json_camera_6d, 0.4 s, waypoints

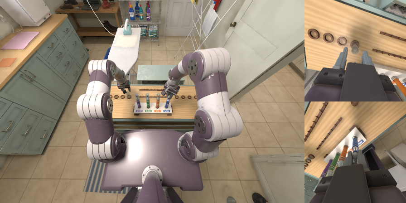R 127 -38 753, 0 50 87, 84 47 -27, 17. L -228 -99 904, -1 38 93, 100 -7 4, 46. Base. Head 0 60. Camera 858, 0 -50 -87
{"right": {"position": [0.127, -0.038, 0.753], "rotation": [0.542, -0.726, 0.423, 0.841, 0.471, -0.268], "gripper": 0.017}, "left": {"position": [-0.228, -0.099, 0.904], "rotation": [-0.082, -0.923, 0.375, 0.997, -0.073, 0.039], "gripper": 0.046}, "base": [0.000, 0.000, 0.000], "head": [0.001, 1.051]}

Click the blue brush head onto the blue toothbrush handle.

{"right": {"position": [0.128, -0.033, 0.762], "rotation": [0.541, -0.726, 0.424, 0.841, 0.472, -0.265], "gripper": 0.010}, "left": {"position": [-0.229, -0.099, 0.904], "rotation": [-0.079, -0.925, 0.373, 0.997, -0.071, 0.034], "gripper": 0.046}, "base": [0.000, -0.001, 0.000], "head": [0.001, 1.051]}
